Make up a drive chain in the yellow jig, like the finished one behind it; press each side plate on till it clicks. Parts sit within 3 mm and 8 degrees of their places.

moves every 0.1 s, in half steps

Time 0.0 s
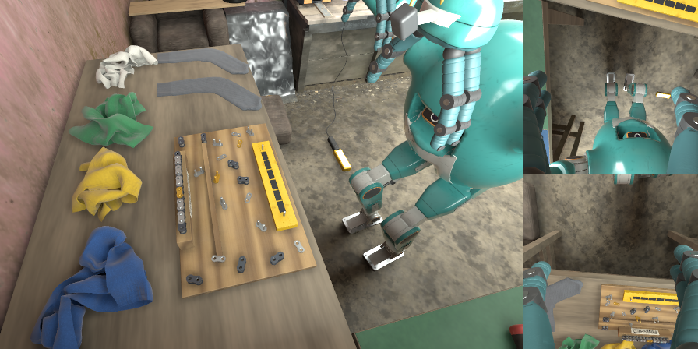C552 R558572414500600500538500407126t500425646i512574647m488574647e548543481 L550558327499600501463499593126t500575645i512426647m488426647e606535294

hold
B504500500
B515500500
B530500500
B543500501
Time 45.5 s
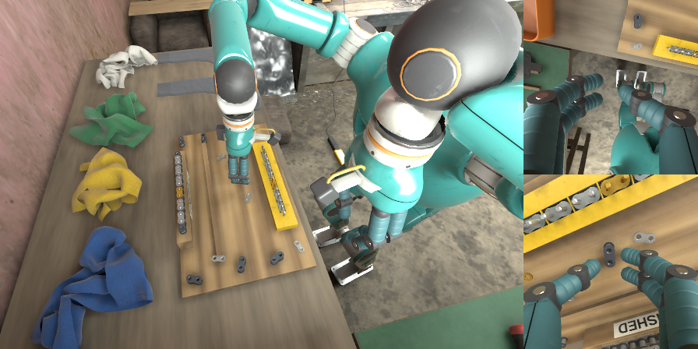C552 R488625349500600497490497401021t500480645i512519647m488519647e485561425 L530582294500600500463500593016t500517645i512484647m488484647e587549252

R500514500
R500526500
R500528500
R500522500t500504500i500495500m500496500
R500514500t500505500i500494500m500495500
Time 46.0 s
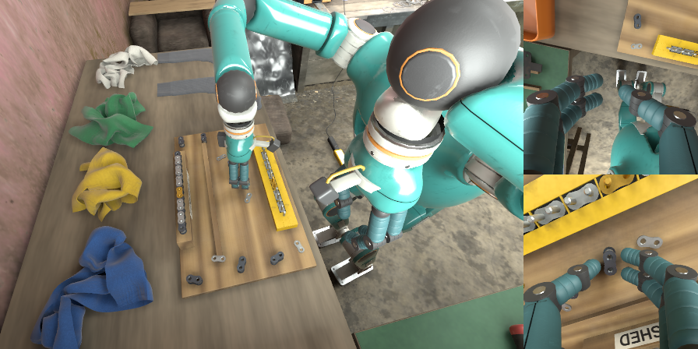C552 R488631349500600497490497401020t500481645i512518647m488518647e484564425 L530582294500600500463500593016t500517645i512484647m488484647e587549252

R500508500t500505500m500495500
Rt500505500i500494500m500495500
Rt500501500i500494500m500495500
Rt500501499i500498499m500499499
Rt500505498i500497498m500497498
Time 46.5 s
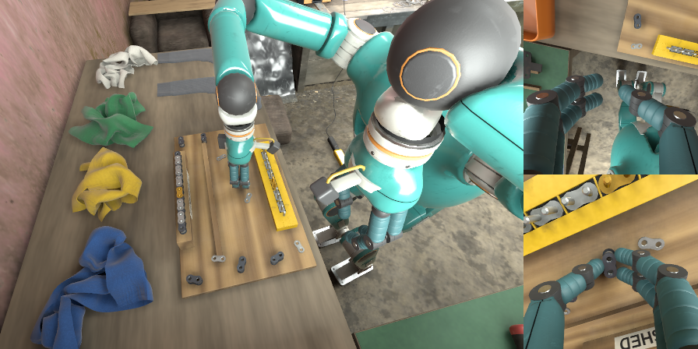C552 R488631349500600497490497401011t500484646i512512648m488513647e484564424 L530582294500600500463500593016t500517645i512484647m488484647e587549252

R500500500t500509496i500495497m500496497
Rt500510496i500494497m500494498
R502496500500502500500
R506480500500510500500
R512462499500524500500t500508497
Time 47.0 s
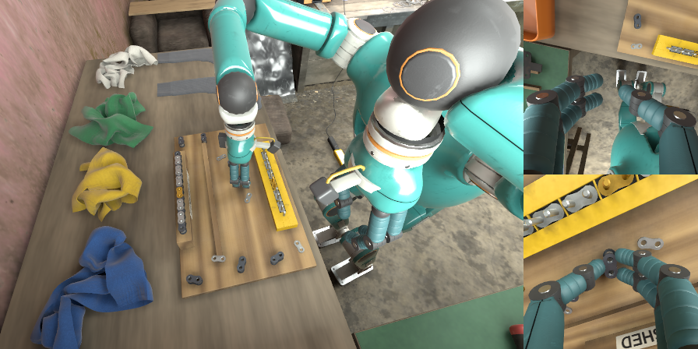C552 R489630349500600497487497401009t500486645i512512646m488513646e484563425 L530582294500600500463500593016t500517645i512484647m488484647e587549252

R524450499500546500500
R534448499500566500500e516456501
R538466498500580500500e518456495
R542488498500586500500e516464493
R544500500500588500500
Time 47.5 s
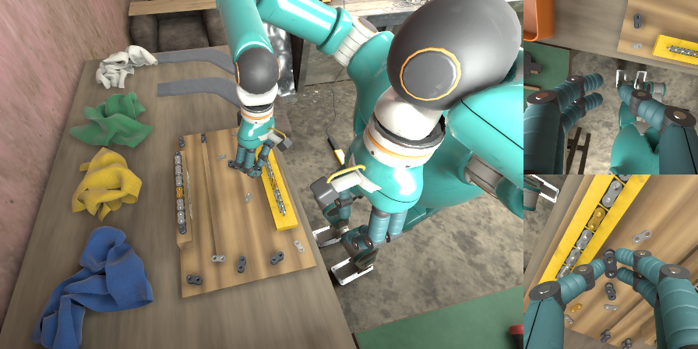C552 R498620349498600497432497427009t500486645i512512646m488513646e488553423 L530582294500600500463500593016t500517645i512484647m488484647e587549252

R540500500498586500500
R534500501498572500500
R526502499500554500500
R516508497500532498500
R506514500500514498500
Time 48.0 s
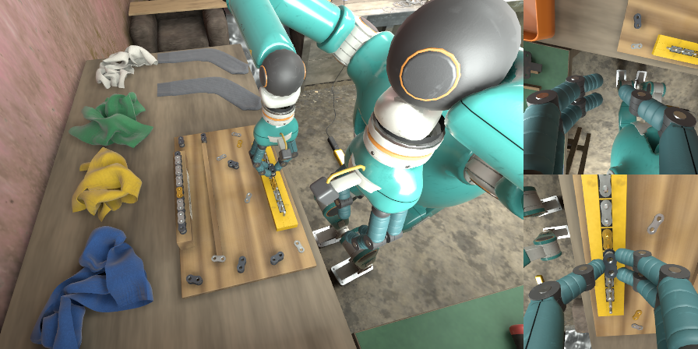C552 R506621348497600498403497476009t500486645i512512646m488513646e491549421 L530582294500600500463500593016t500517645i512484647m488484647e587549252

R500512502500504500500
R500504500
hold
hold
hold
R500502500500502500500
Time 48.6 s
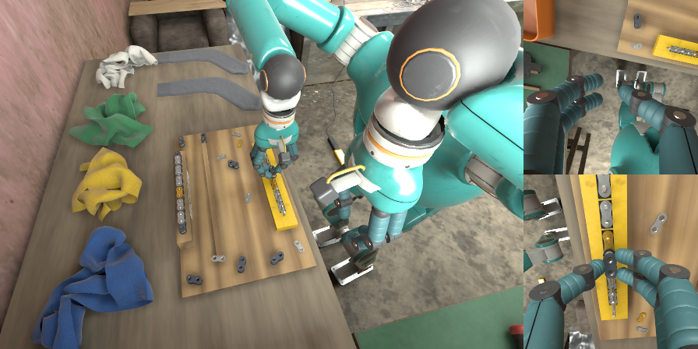C552 R506622348497600498403497478009t500486645i512512646m488513646e490550421 L530582294500600500463500593016t500517645i512484647m488484647e587549252

R500504500
R500508500
R500510500e502496500
R500510500
R500508500
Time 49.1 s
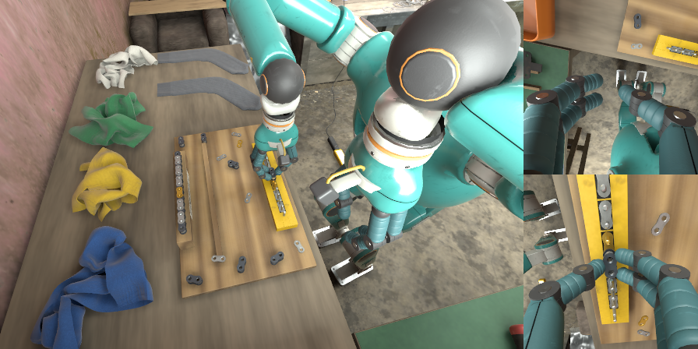C552 R506624348497600498402497478009t500486645i512512646m488513646e491549420 L530582294500600500463500593016t500517645i512484647m488484647e587549252

R500508500
R500508500
R500508500
R500508500
R500508500
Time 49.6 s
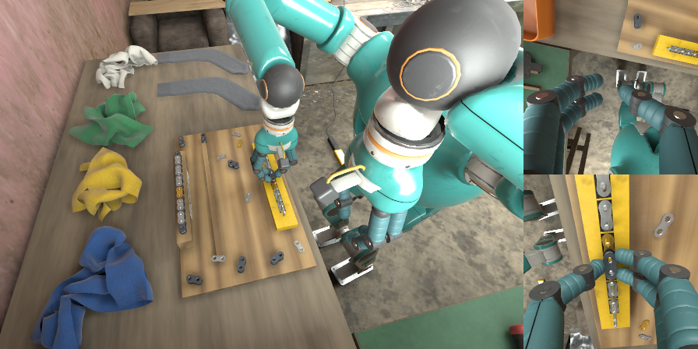C552 R506627348497600498402497478009t500486645i512512646m488513646e490551420 L530582294500600500463500593016t500517645i512484647m488484647e587549252

R500508500t500506498i500495498m500495498
Rt500502499i500498499m500498499
R502502500t500499500i500501500m500501500
Rt500498500i500502500m500502500
R500500500t500497500i500503500m500503500
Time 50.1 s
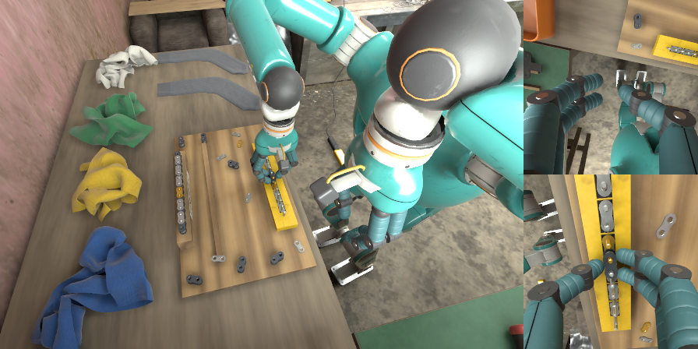C552 R506627348497600498402497478012t500484645i512514647m488514647e490551420 L530582294500600500463500593016t500517645i512484647m488484647e587549252

hold
Rt500499500i500502500m500502500
Ri500502500
Rm500501500
Rt500499500
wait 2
R498482502500498500500
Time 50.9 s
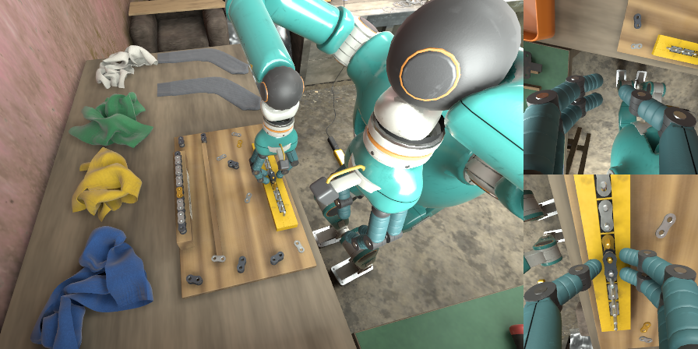C552 R506627348497600498402497478018t500482645i512517647m488517647e490551420 L530582294500600500463500593016t500517645i512484647m488484647e587549252

R494466504500492500500
R477466513500474500500
R457476522500454500500t500499500i500502500m500502500
R437488533500434500500e488520549
R426498539502422500500e486528553
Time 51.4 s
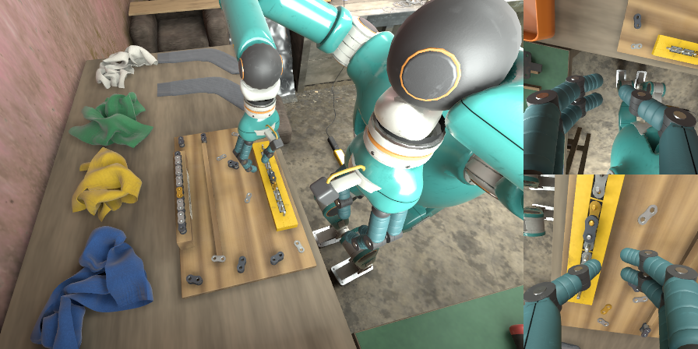C552 R495621354498600497419496442020t500481645i512518647m488518647e489552428 L530582294500600500463500593016t500517645i512484647m488484647e587549252

R424504539502418500500e488530547
R432512537502424500500e490530540
R449520526500444502500e493522528
R469524515500464502500
R486516507500482500500
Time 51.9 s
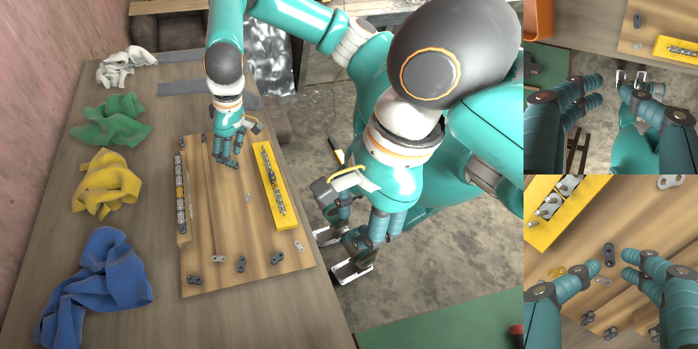C552 R481625362499600497458497409021t500481645i512519647m488519647e486559437 L530582294500600500463500593016t500517645i512484647m488484647e587549252

R496506502
hold
hold
R500514500
R502526500500498502500
R502528500
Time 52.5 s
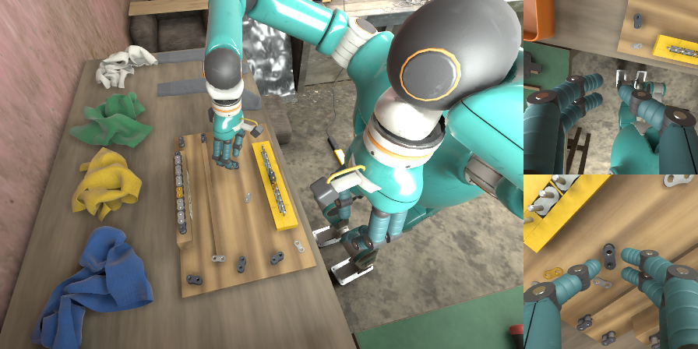C552 R481628362498600497460497409021t500481645i512519647m488519647e485561438 L530582294500600500463500593016t500517645i512484647m488484647e587549252

R500522500t500504500i500496500m500496500
R500516500i500495500m500495500
R500508500t500504500i500495500m500495500
Rt500504500i500495500m500495500
Rt500504500i500495500m500495500
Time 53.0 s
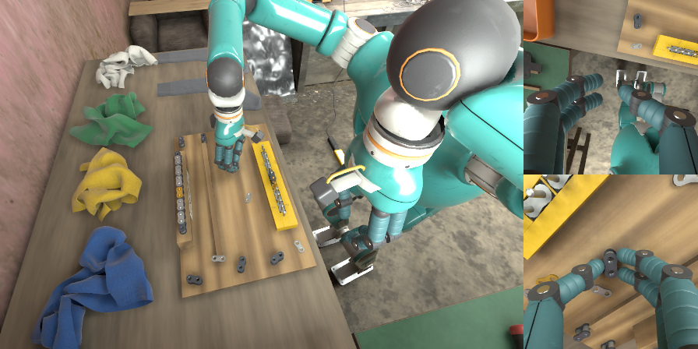C552 R481631362498600497460496408012t500485645i512514647m488514647e485563437 L530582294500600500463500593016t500517645i512484647m488484647e587549252

Rt500499500i500495500m500495500
Rt500502499i500498499m500498499
Rt500506497i500496498m500496498
R500502500t500511496i500495497m500495497
hold
Ri500494498m500494498
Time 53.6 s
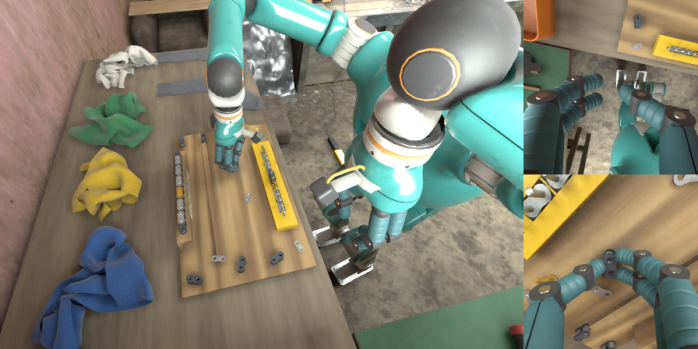C552 R481632362498600497460496408009t500486645i512512646m488513646e485563437 L530582294500600500463500593016t500517645i512484647m488484647e587549252

R506490498500506500500
R514472495500516500500t500508497
R532454493500534500500
R552446488500558500500e515456487
R565456483500574500500e517454479
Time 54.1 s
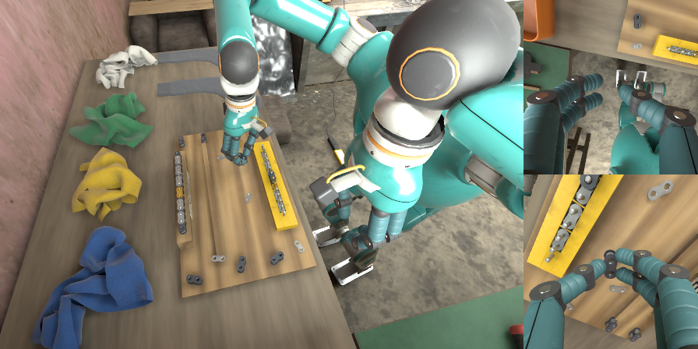C552 R490622359497600497432496427009t500486645i512513647m488513647e487557436 L530582294500600500463500593016t500517645i512484647m488484647e587549252

R571478483500584500500e517458473
R567494485500578498500
R554498488500564498500
R536506490500544500500
R518512495500522500500t500505498i500495498m500495498
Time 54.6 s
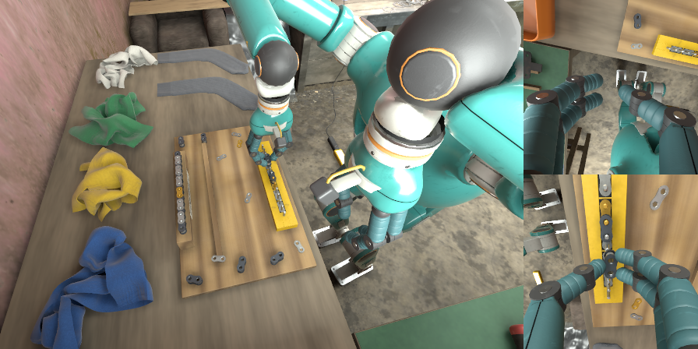C552 R504621356496600499403496474009t500486645i512513647m488513647e490549429 L530582294500600500463500593016t500517645i512484647m488484647e587549252

R506512498500508500500
hold
R500502500
hold
hold
R500500500498496498500
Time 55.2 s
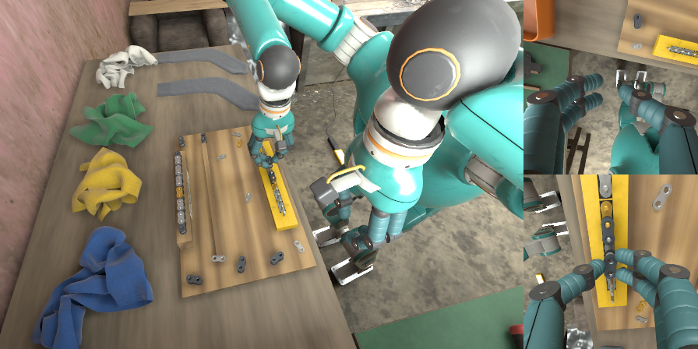C552 R504622356497600499403496476009t500486645i512512647m488513647e490550428 L530582294500600500463500593016t500517645i512484647m488484647e587549252

R500502498496490498500
R500506498498488500500
R500508500
R502510500
R500510500
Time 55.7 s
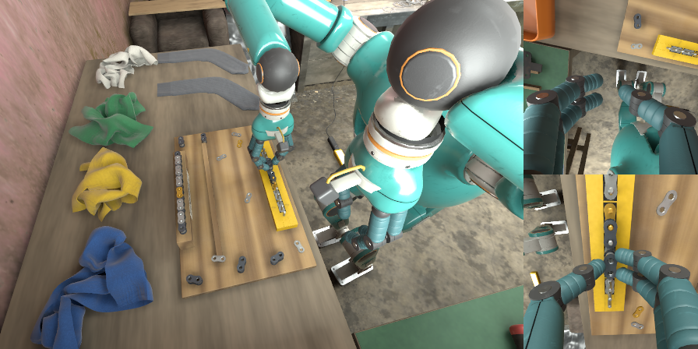C552 R505624356497600497405496470009t500486645i512512647m488513647e489551428 L530582294500600500463500593016t500517645i512484647m488484647e587549252

R500508500
R500508500
R500508500
R500508500
R500508500
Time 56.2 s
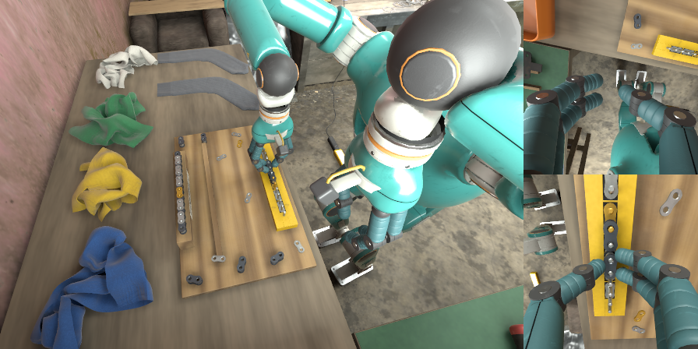C552 R504626356497600497405496470009t500486645i512512647m488513647e489552428 L530582294500600500463500593016t500517645i512484647m488484647e587549252

R500508500
R500506500t500503499i500498499m500498499
Rt500500501i500499500m500500501
Rt500498500i500502500m500502500
Rt500497500i500503500m500503500
Rt500497499
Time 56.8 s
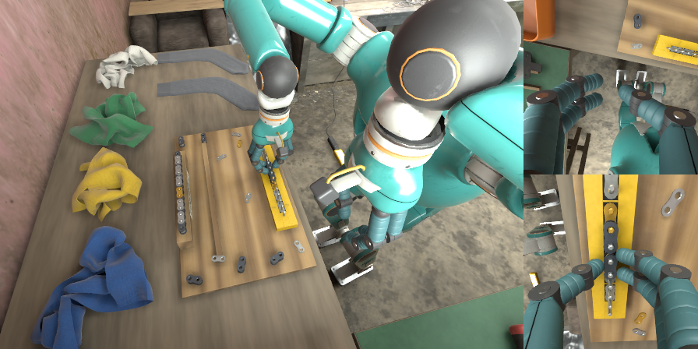C552 R504627356497600497405496470013t500484646i512514647m488514647e488553428 L530582294500600500463500593016t500517645i512484647m488484647e587549252

Ri500502500m500502500
Rt500499500i500502500m500502500
hold
hold
hold
R496482502
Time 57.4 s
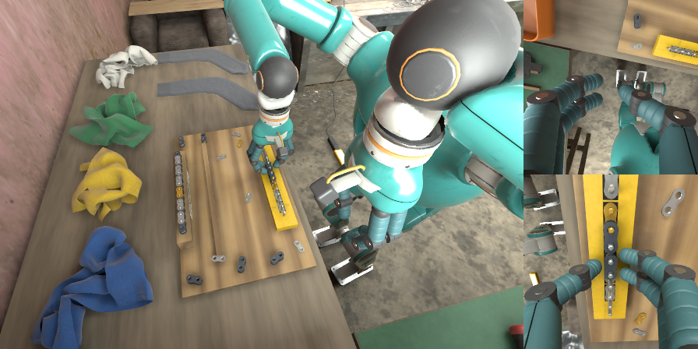C552 R504627356497600498405496470018t500482645i512517647m488517647e488553428 L530582294500600500463500593016t500517645i512484647m488484647e587549252

R490466506
R471462513
R445470524500502500500t500498500i500502500m500502500e506494538
R416482538500504500500e502504548
R394494547t500499500e496520552
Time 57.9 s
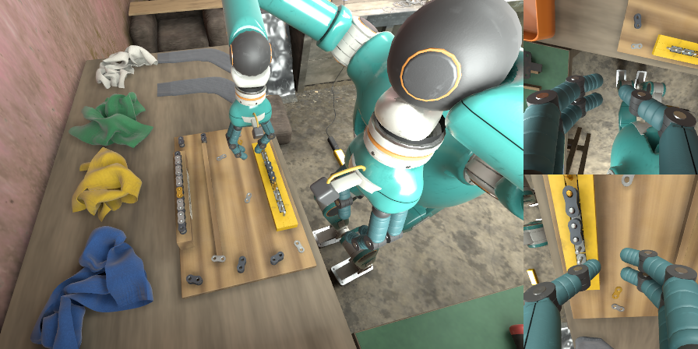C552 R490619362497600497404496472021t500480645i512518647m488518647e489551436 L530582294500600500463500593016t500517645i512484647m488484647e587549252

R384500549502504500500e496522546
R382502551502504500500e496524536
R384500551500504500500e497518528
R384502549500504500500
R390508547
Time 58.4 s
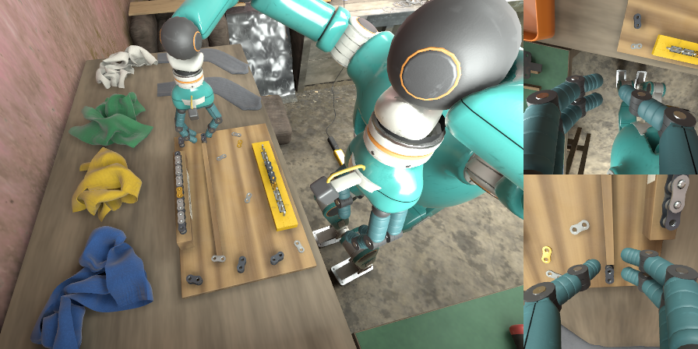C552 R461620375498600498403498475021t500481645i512519647m488519647e488557446 L530582294500600500463500593016t500517645i512484647m488484647e587549252

R402518542502504502500
R427524531
R457528520
R480518509
hold
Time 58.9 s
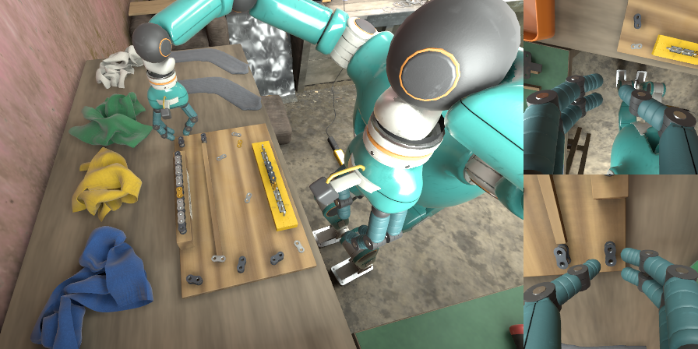C552 R444625383498600499403498477021t500481645i512519647m488519647e486563445 L530582294500600500463500593016t500517645i512484647m488484647e587549252

R500500498
hold
hold
hold
R500514500
R498526498
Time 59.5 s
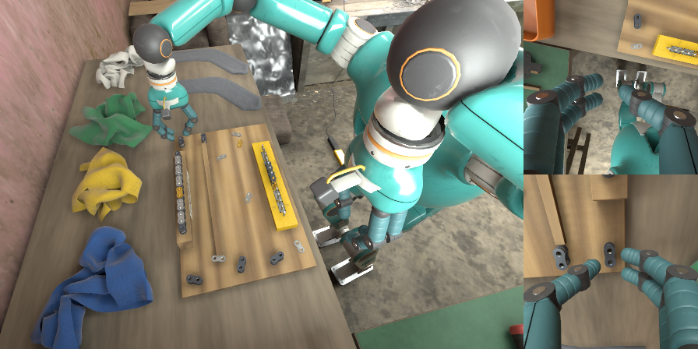C552 R444626382497600499403497477021t500481645i512519647m488519647e486563445 L530582294500600500463500593016t500517645i512484647m488484647e587549252

R498528500
R500522500t500504500i500495500m500495500
R502514500
R500508500t500504500i500495500m500495500
R500502500500498500500t500505500i500494500m500494500
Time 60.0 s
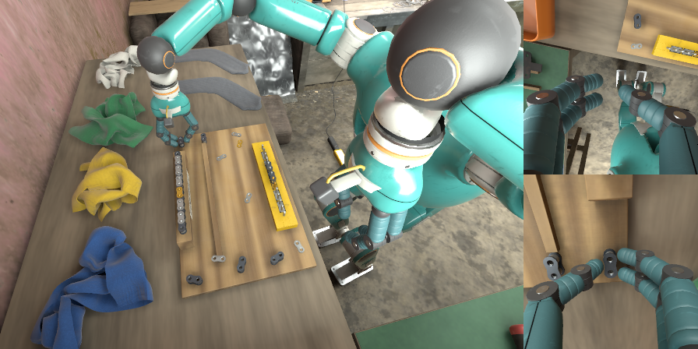C552 R444632382497600499403497477013t500484645i512515647m488515647e485565445 L530582294500600500463500593016t500517645i512484647m488484647e587549252

Ri500494500m500495500
R500500500t500501500i500499500m500499500
Rt500503498i500497498m500497498
Rt500507497i500495497m500495497
Rt500509496i500493497m500493497
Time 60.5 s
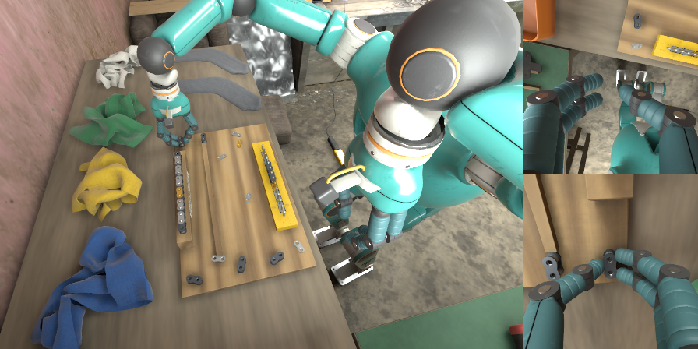C552 R444632382497600499403497476010t500485645i512512646m488512646e485566445 L530582294500600500463500593016t500517645i512484647m488484647e587549252

R502496500i500494498e502492498
R516480495e506482502
R536462488
R567450479
R595450470500502500500
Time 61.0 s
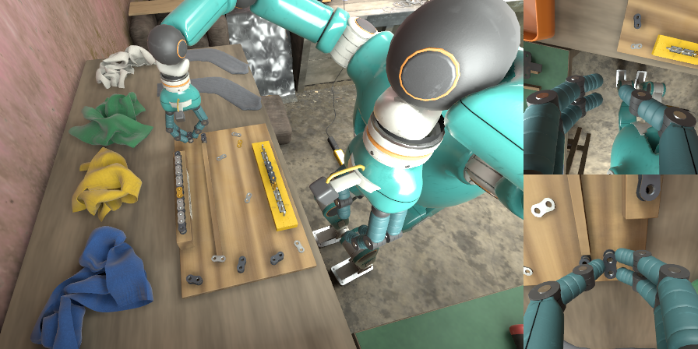C552 R454623379497600499403497476009t500486645i512512647m488512646e487561447 L530582294500600500463500593016t500517645i512484647m488484647e587549252

R613466465
R623488463e512470495
R624498461
R623500463500502498500
R617500465
